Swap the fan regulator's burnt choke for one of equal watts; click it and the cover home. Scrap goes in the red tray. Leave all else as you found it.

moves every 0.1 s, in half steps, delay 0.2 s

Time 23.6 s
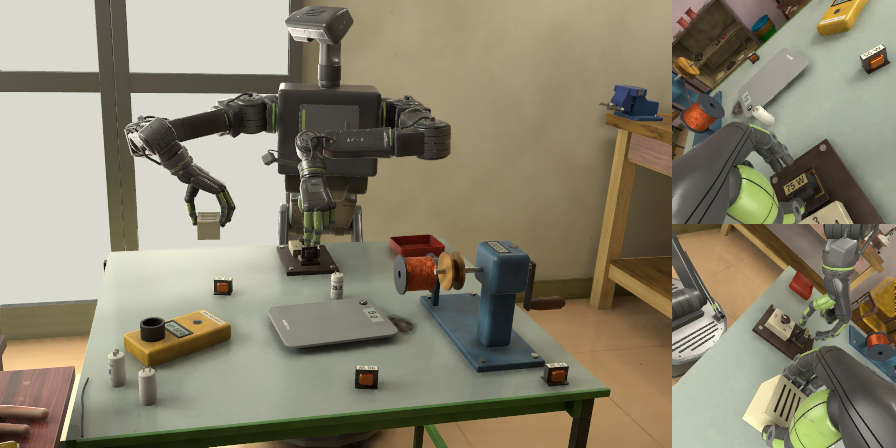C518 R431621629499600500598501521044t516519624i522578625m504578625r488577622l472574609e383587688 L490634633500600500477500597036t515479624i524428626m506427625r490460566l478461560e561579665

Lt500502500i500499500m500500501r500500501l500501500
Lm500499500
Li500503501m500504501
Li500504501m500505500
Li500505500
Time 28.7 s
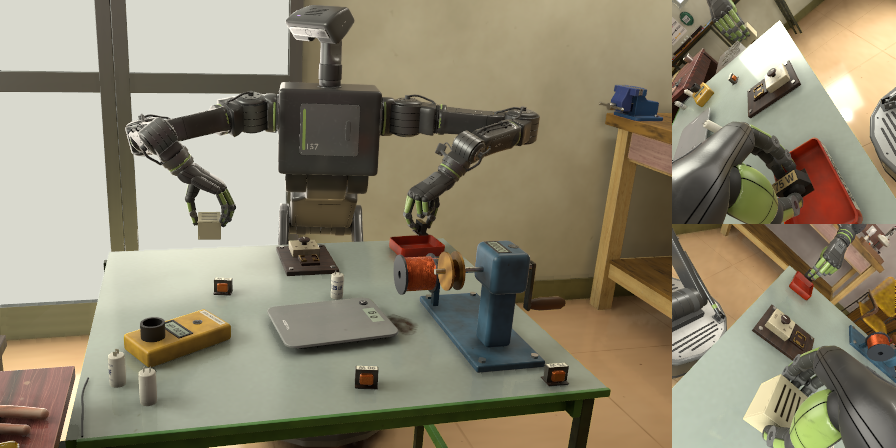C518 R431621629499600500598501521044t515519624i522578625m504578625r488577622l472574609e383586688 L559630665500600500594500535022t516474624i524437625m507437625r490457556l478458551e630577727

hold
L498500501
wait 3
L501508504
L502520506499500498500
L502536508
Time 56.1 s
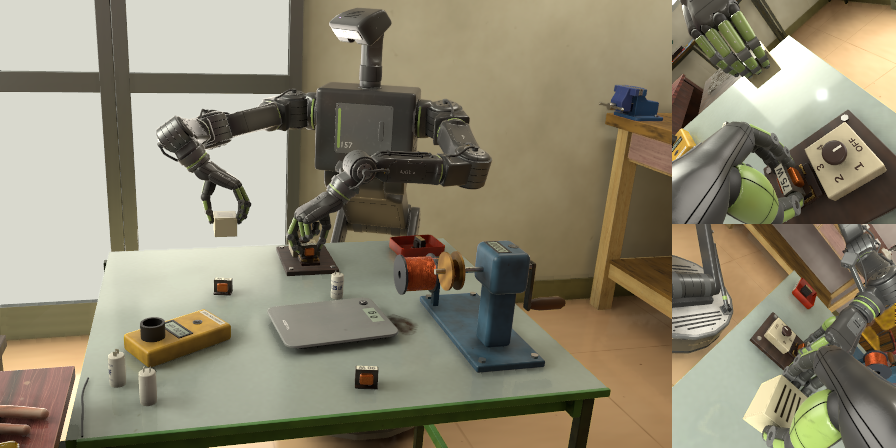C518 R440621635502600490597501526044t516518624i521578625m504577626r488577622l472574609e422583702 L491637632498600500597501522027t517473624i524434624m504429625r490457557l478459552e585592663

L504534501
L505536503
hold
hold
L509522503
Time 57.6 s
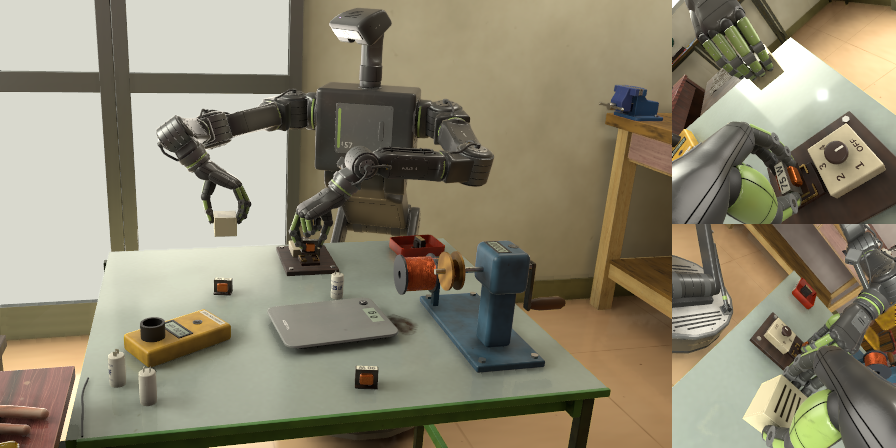C518 R439621635502600490597501526044t516518624i521578625m504577625r488577622l472574609e422583702 L492634632499600500597501523024t515472623i525433625m505432625r490457556l478458551e586590663

L501502504500496494500
L501504504499496492500
L501506504501496491500
L501508502500496494500
L501510502
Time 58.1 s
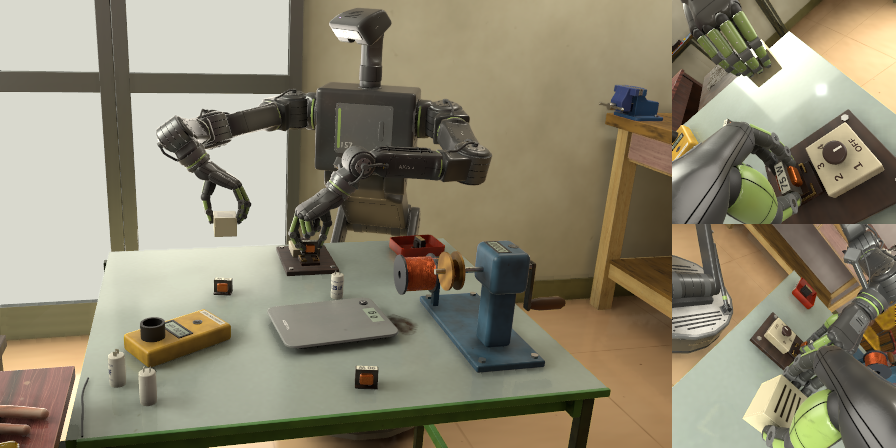C518 R439621635502600490597501526044t516518624i521578625m504577625r488577622l472574609e422583702 L492635633504600501597496525024t515472623i525433625m505432625r490457556l478458551e584589663

Rt502543484
hold
hold
hold
L503508503
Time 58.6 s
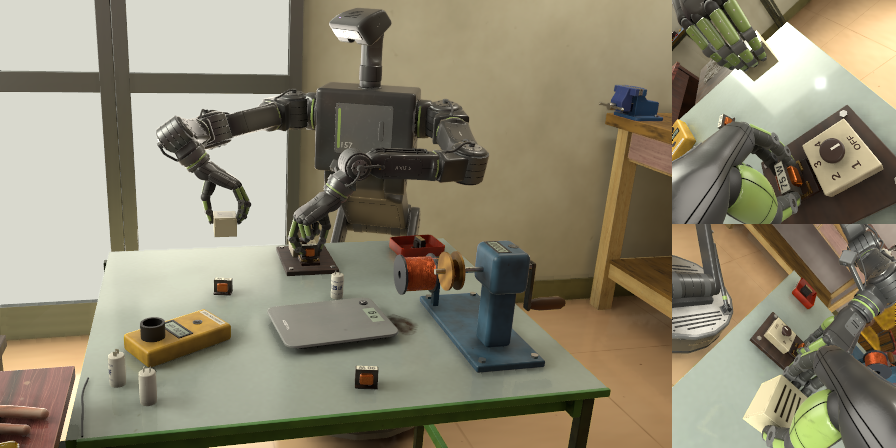C518 R440621635502600491597500526044t515518624i521578625m504577625r488577622l472574609e422583702 L491637633506600501596494526024t514471623i525433625m505432625r490457556l478458551e583590663

L503516503t506462482i496523491
L503522503
L503528503
L504528505
L504528505i495518494m500519492
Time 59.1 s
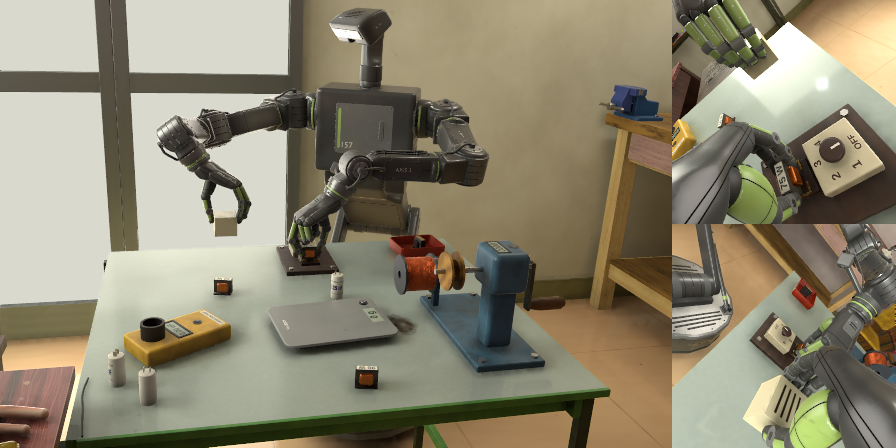C518 R440621635502600490597501526044t515518624i521578625m504577625r488577622l472574609e422583702 L491638632504600500596496527024t515472623i526434624m505433624r490457556l478458551e583591663

hold
hold
L504518505
L504510505
L504500505
L504494505
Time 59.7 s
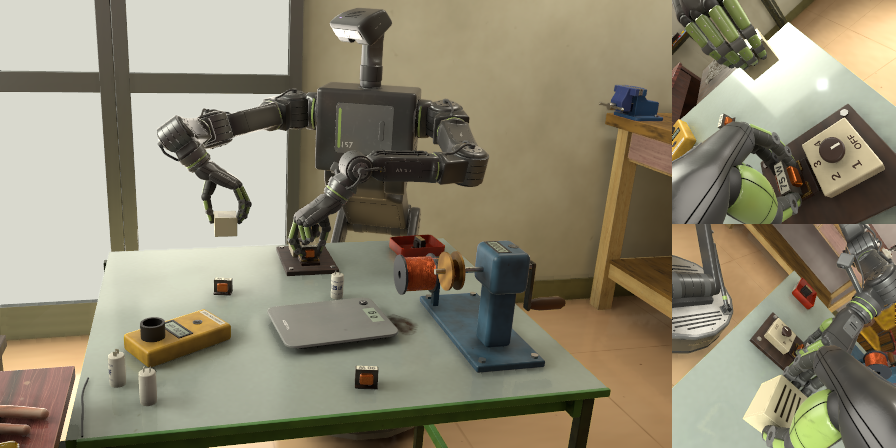C518 R440621635502600491597501526044t515518624i521578625m504577625r488577622l472574609e423583702 L491638633505600500596495527024t515472623i526434624m505433624r490457556l478458551e583591663

L504492505
hold
hold
L502496506t502479493i497510497m500511496
L499498504t500501500i500501500m500501500
Lt500502500i500498500m500498500
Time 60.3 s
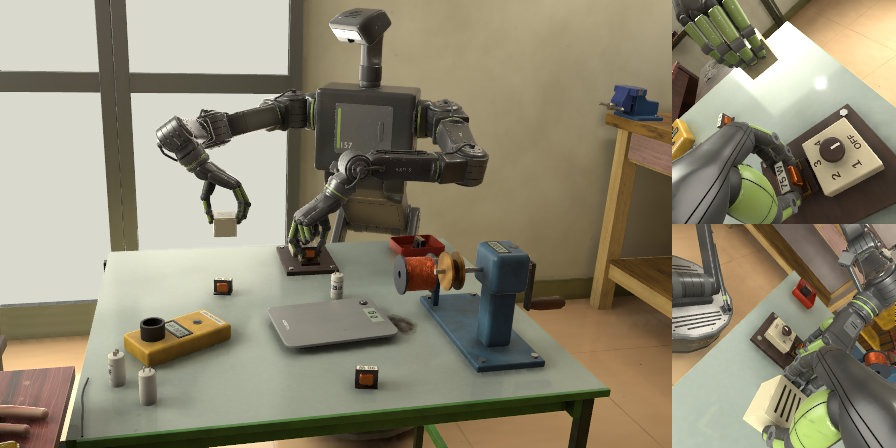C518 R439621635502600490597500526044t515518624i521578625m504577625r488577622l472574609e422583702 L491638633506600501596494526024t514472623i526433625m505432625r490457556l478458551e583590663

L497498503t500504500i500496500m501496500
Lt501511500i500489500m501489500r500501502l500501501
L494494502t501513500i500486500m502486500r500500504l501502504
L494482502t501509500i499485500m502484500r500501504l500501503
R503498503 L501464502t500503501i497496501m501495500r500502506l501502505
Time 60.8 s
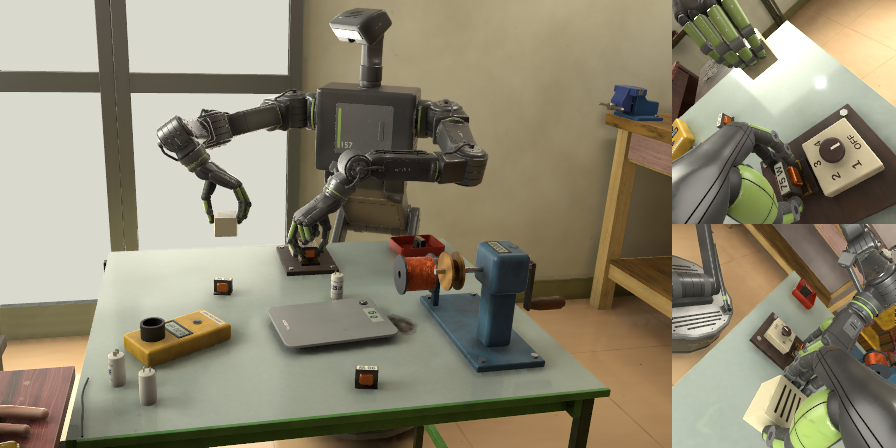C518 R440621635502600490597501526044t515518624i521578625m504577625r488577622l472574609e422583702 L491638633506600501596494526045t515483624i526423625m505423625r490458558l478459552e582590663

R515496501 L513438506i498502501m500503501r500502505l500500503e509464495
R532496502 L527420512m500505500r500501504l500500503
R561498501e503506497 L556434524t500499500i500503500m500504500l500500502
R582500500t501543484e508510493 L583462536r500500502
R597500502500498500500e513508489 L600478543
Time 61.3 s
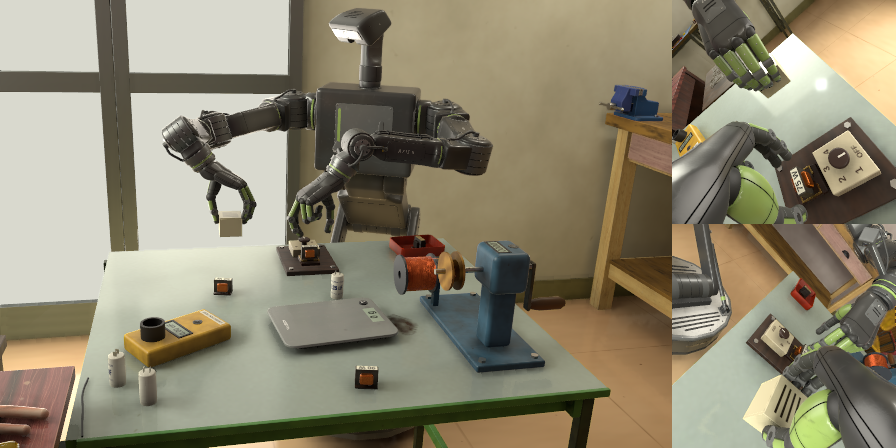C518 R446621635502600490597501526044t515518624i521578625m504577625r488577622l472574609e422584702 L496623635506600500596494526050t515486625i524421626m506421625r490459564l478460558e588583662

R604498502 L603482544l501500501
R604498502501498497500 L598486543
R601498501 L589488540
R597500502 L569492532l500501501
R589500502 L545494521
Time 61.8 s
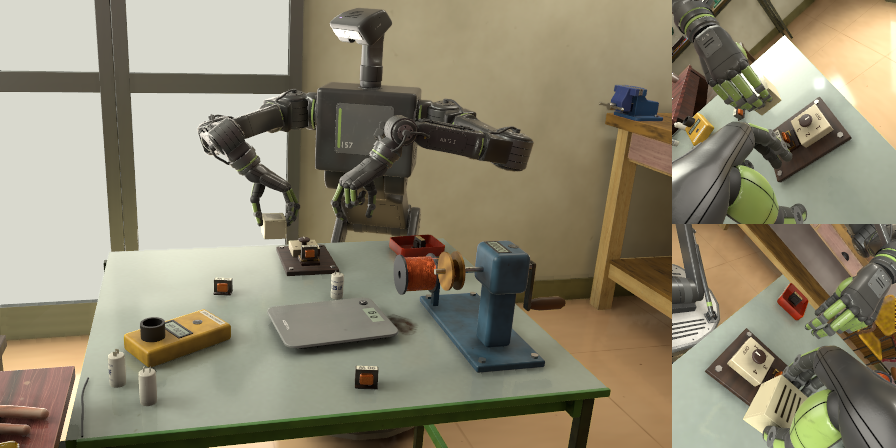C518 R473622635503600491596500527044t515518624i521578625m504577625r487577622l472574609e428587698 L522619647505600500596495526049t515485624i524421625m506421625r490460566l479460559e614582670

R566500502 L520496510
R540500500
R517498501
hold
hold
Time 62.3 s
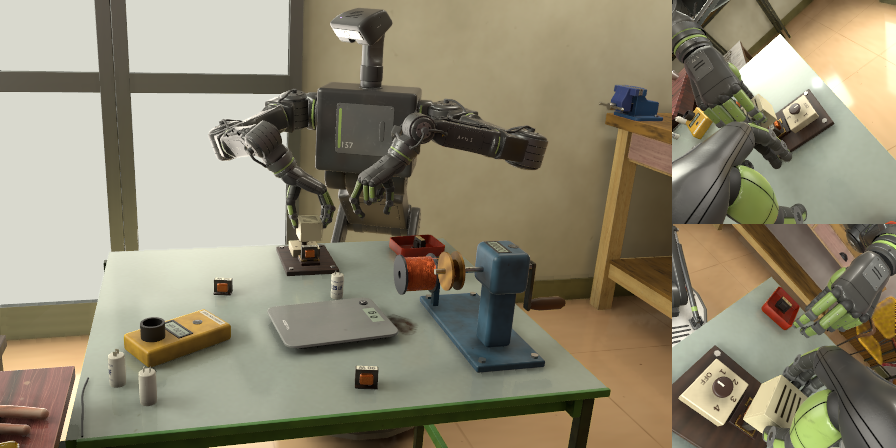C518 R489622634502600491596500527044t515518624i521578625m504577625r487577622l472574609e434588695 L528618649506600501596495526049t515485624i524421625m506421625r490460566l479461560e620582673

R499498503500498500500
hold
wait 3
R497496503 L499498503
L497498503
hold
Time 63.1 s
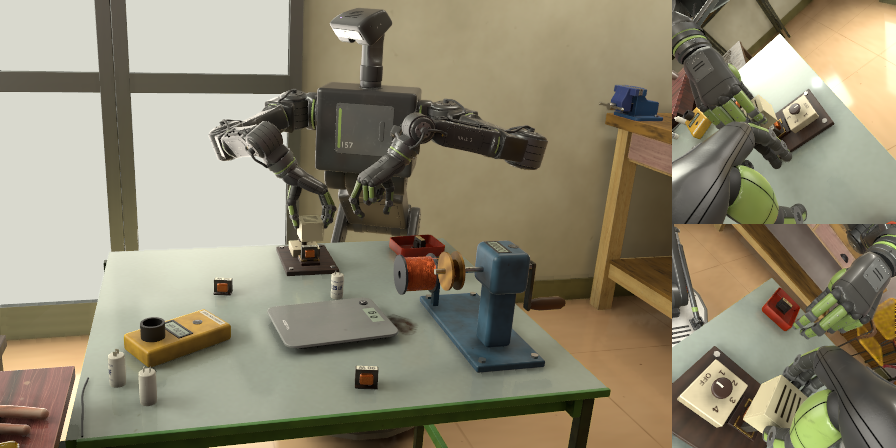C518 R489622635503600491596500528044t515518624i521578625m504577625r487577622l472574609e434588695 L528618649506600501596494526049t515485624i524421625m506421625r490460566l479461560e620582673

R499498503
hold
hold
R500510500500502500500e497498503
R500524500500504500500
R500538500
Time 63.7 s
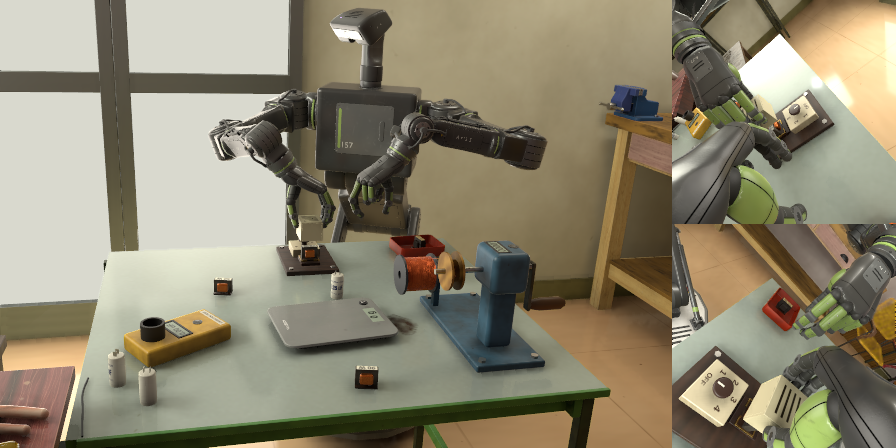C518 R488623635503600491596500528044t515518624i521578625m504577625r487577622l472574609e434588695 L527618649506600501596494526049t515485624i524421625m506421625r490460566l479461560e619582673

R501550502
R501546502
R501536502
R501528502
R499522503
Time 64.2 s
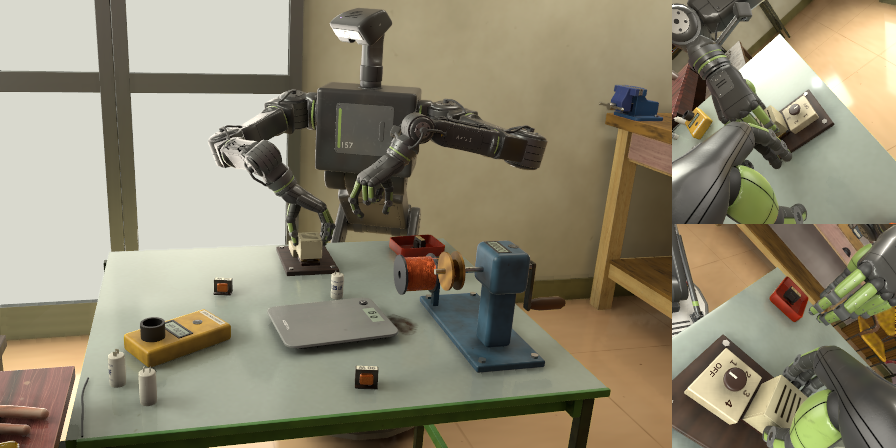C518 R488635635502600492596500527044t515518624i521578625m504577625r487577622l472574609e434593696 L527618649506600501596494526049t515485624i524421625m506421625r490460566l479461560e619582673

R499522503
R498524501
R498532501t503543484m501487497
R498538501t505544483i500476494
R498538501
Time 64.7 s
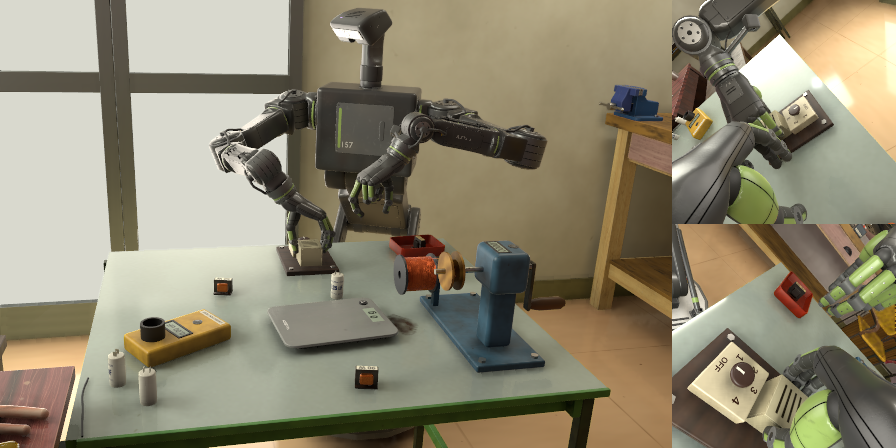C518 R489638635503599490596500527044t515518624i521577625m504577625r487577621l472574609e434595696 L527618650506600500596494526049t515485624i524421625m506421625r490460566l479461560e619582673

R498538501503502501500
hold
hold
R498526501
R498514501
R498504501
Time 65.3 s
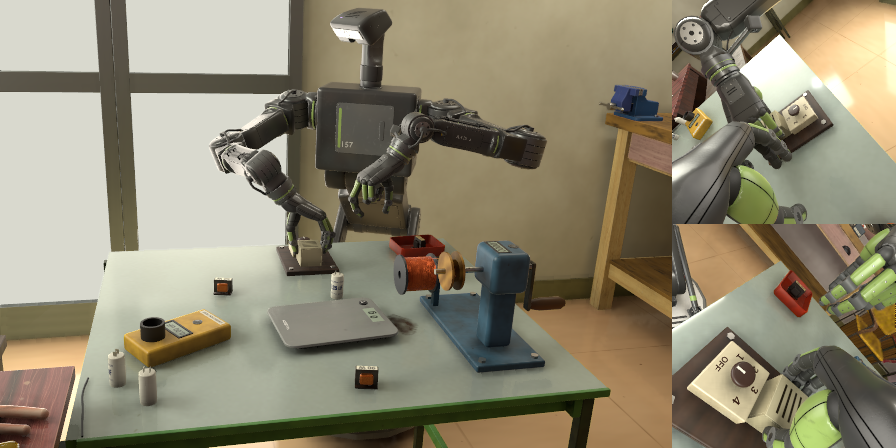C518 R489638634503599489597499526044t515518624i522577625m504577625r488577621l472574609e434596696 L527618650506600500596494526049t515485624i524421625m506421625r490460566l479461560e619582673

R499494503
R499492503
R499494503500500500500
hold
hold
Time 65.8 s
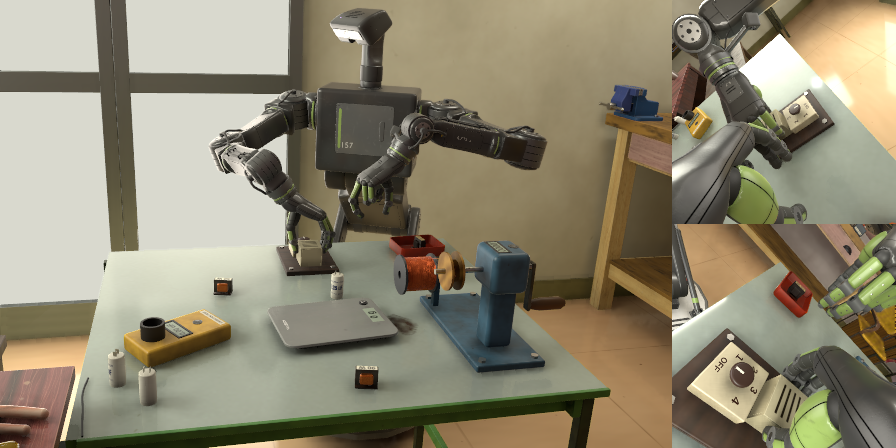C518 R489638634503600491597500526044t515518624i522577625m504577625r488577621l472574609e434596696 L527618649506600501596494526049t515485624i524421625m506421625r490460566l479461560e619582673

Rt503534490i499482497m500490498r500495499
R499496503t501512498i500494499m500496499r500498500
Rt500499500i500501500m500501500r500501500l500501500
R499492503t500497500i500503500m500503500r500503500l500504500
R498478501t500495500i500505500m500505500r500505500l500506500
R498460501t500488499i500511500m500511499r500511500l500513500e498474494
R492434502t500491500m500508500r500507500
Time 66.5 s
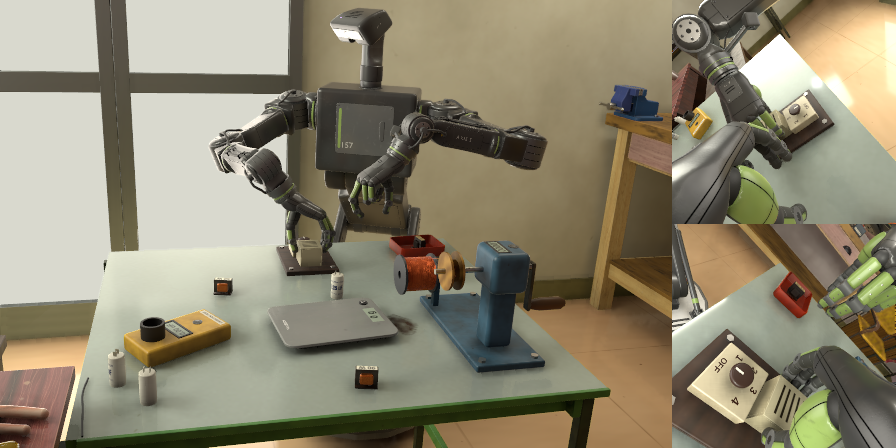C518 R488636634503600491597500526051t515515624i522581625m504581626r488580622l472577609e434595696 L527618649506600501596494526049t515485624i524421625m506421625r490460566l479461560e619582673

R479414507t500496500i499503500m500502500r500503500
R447418513i499497500
R419438516t500502500
R404450517r500499500
R408456515i500499500e465474522
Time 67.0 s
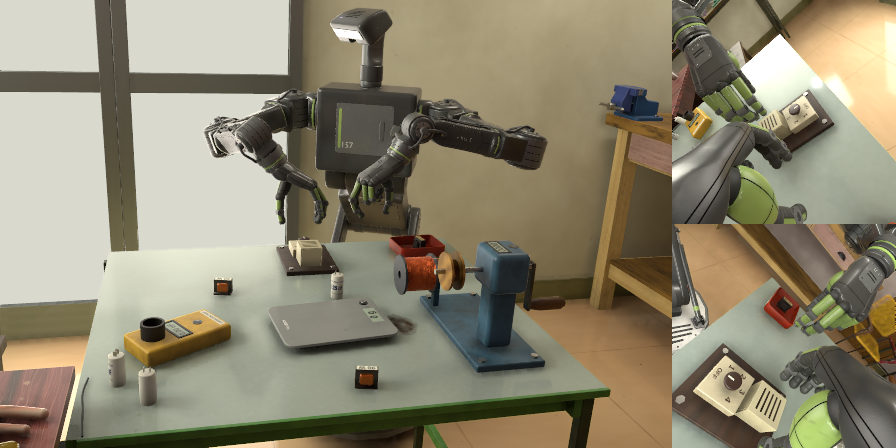C518 R478617636503600491597500526064t515507624i521586625m504586626r488586622l472588609e428586698 L527618649506600501596494526049t515485624i524421625m506421625r490460566l479461560e619582673

R430466512e476478516
R457478510e486484509
R480488504
hold
hold
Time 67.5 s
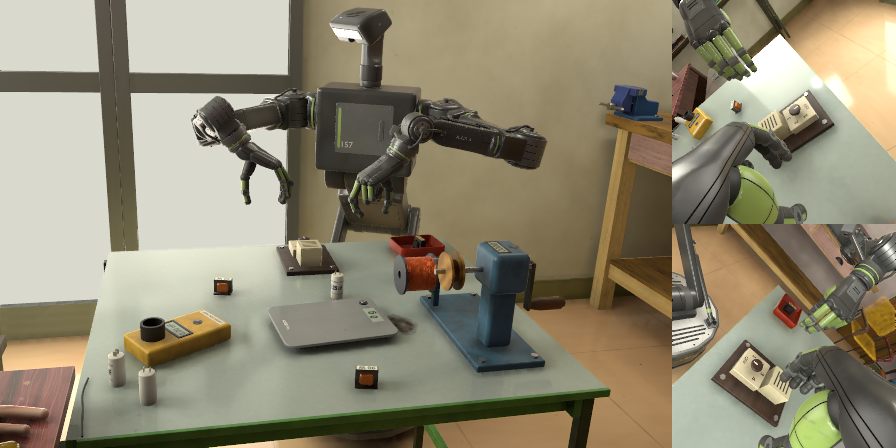C518 R462610639503600491597499526063t515508624i521586625m504586626r488586622l472588609e422581702 L527618649506600501596494526049t515485624i524421625m506421625r490460566l479461560e619582673

hold
hold
hold
hold
hold
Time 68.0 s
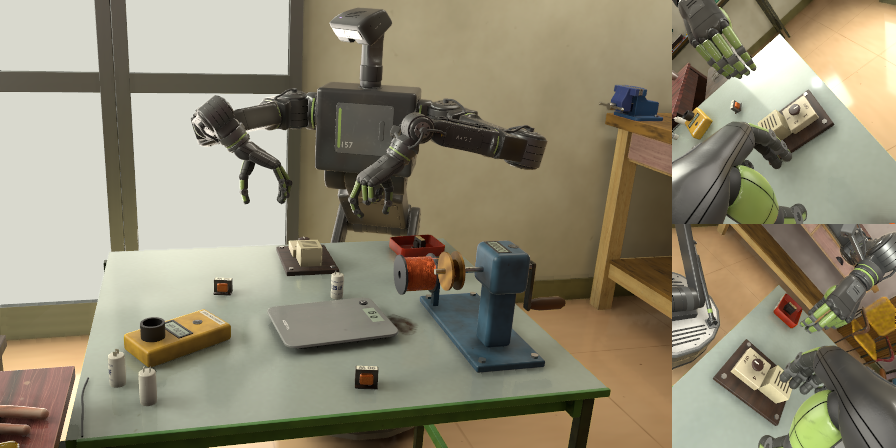C518 R462610639503600491597499526063t515508624i521586625m504586626r488586622l472588609e422581702 L527618649506600501596494526049t515485624i524421625m506421625r490460566l479461560e619582673

hold
hold
hold
hold
hold
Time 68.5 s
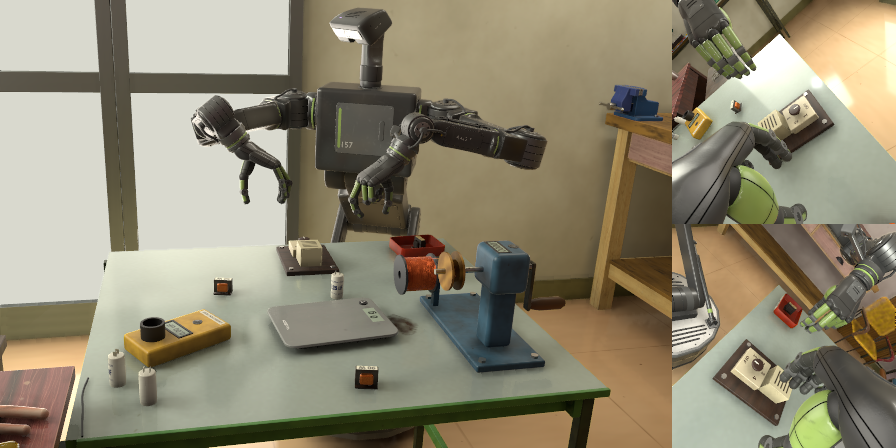C518 R462610639503600491597500526063t515508624i521586625m504586626r488586622l472588609e422581702 L527618649506600501596494526049t515485624i524421625m506421625r490460566l479461560e619582673

done
